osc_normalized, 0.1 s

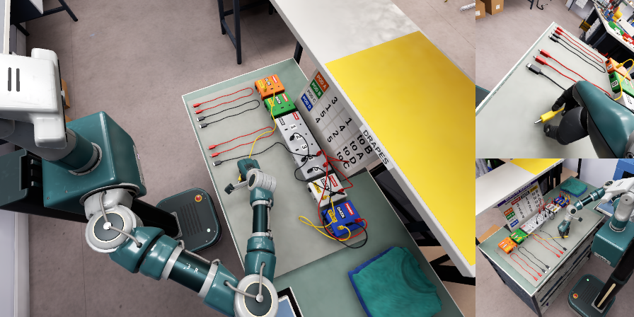R 407 -42 847, -12 1 -99, 8 100 0, 15, tips 15 26 125, 14 68 126, 6 44 74, -10 40 66, -21 39 59. Base. Camera 330 -315 1723, 9 37 -92, 93 -36 -5

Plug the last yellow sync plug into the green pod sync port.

[-0.004, 0.011, 0.001, 0.000, 0.064, 0.113, 0.67, 0.000, 0.000, 0.000, 0.000, 0.000, 0.000, 0.000, 0.000, 0.000, 0.000, 0.000, 0.000, 0.000, 0.000, 0.000, 0.000, 0.000, 0.000]
